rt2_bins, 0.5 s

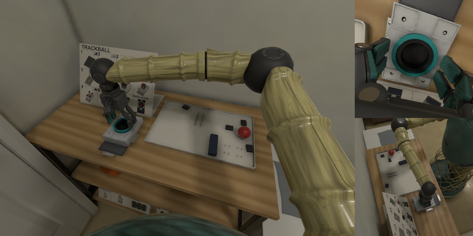R 528 389 871, 1 -1 -100, 1 100 -1, 87. Base. Camera 129 24 1369, 68 20 -70, 29 -96 0

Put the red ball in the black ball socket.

0 144 59 162 128 128 128 108 128 128 128
